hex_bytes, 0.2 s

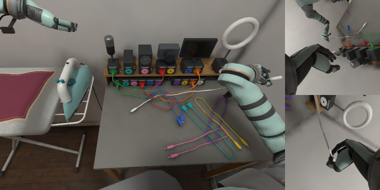R 470 336 341, 92 30 -26, 30 -8 95, 0, tips 15 31 90, 17 44 92, 5 38 52. L -237 226 464, 45 53 72, -85 0 53, 20, tips 13 -23 105, 18 -55 105, 4 -56 105. Base. Head -19 46. Camera 606, 3 79 61, 100 -3 0

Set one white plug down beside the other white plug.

6887FA8B08B88078EBFFF800800800800800800800800800800800800800800800BF5800800800800800800800800800800800800800800
